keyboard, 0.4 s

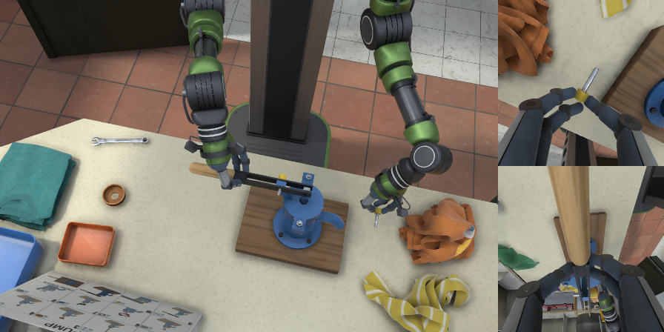R -16 1009 497, 36 93 -9, 23 1 97, 16, tips 0 -16 144, 12 16 146, -12 17 146. L 350 1190 494, -2 100 -6, -98 -3 -21, 5, tips 0 13 145, 12 -15 146, -12 -3 144. Camera 1277, 1 89 46, 100 -1 0

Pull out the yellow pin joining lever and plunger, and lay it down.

R> x15 thumb 0 -1 1 L> d1 f41 x5 thumb 0 1 0
